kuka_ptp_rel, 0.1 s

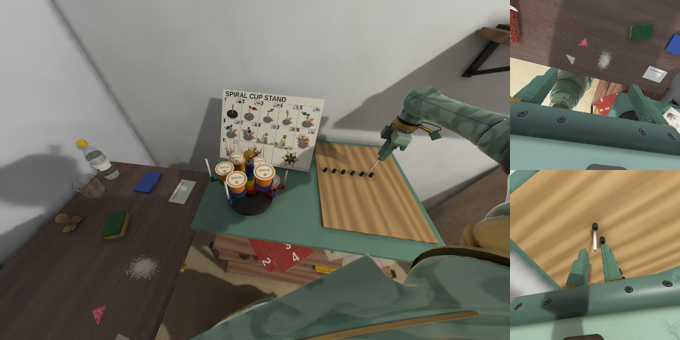R joints 62 78 -64 61 117 -97 -34, 395 -656 127, 0 0 -100, -71 71 0, 21. L joints 112 78 -83 116 -130 141 -131, 361 387 347, 0 0 -100, 89 -45 0, 110. Torso joints 382. Base. Camera 124 -28 577, 62 -24 -75, -36 -93 0

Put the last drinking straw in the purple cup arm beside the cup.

R: PTP_REL {A1 -0.99, A2 -0.09, A3 -0.14, A4 0.08, A5 -0.43, A6 1.75, A7 -0.60}
L: PTP_REL {A1 0.02, A2 0.09, A3 0.01, A4 0.06, A5 0.01, A6 0.01, A7 -0.03}
